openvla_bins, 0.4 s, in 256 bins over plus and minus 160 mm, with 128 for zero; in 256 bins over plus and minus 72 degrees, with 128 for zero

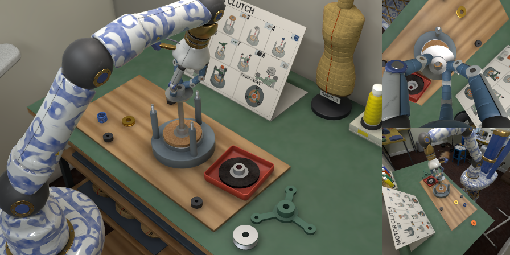R -25 -110 1440, -25 62 74, 49 -58 65, 18, tips 0 -36 146, 5 4 146, -7 5 144. Base. Camera 1872, -5 -75 -66

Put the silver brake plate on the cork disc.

128 134 133 128 128 128 6 128 129 128 129 128 129 128 127 128 128 128 128
